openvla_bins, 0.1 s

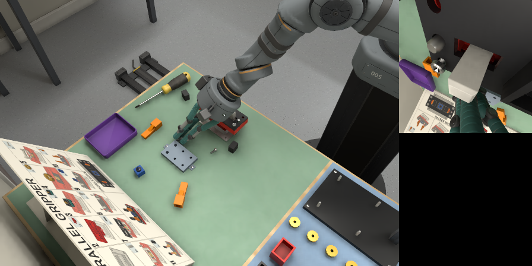R -51 9 960, -60 56 57, 78 22 59, 13. Base. Camera 809, -3 -57 -82

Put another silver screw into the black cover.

128 127 126 128 128 128 20 128 128 128
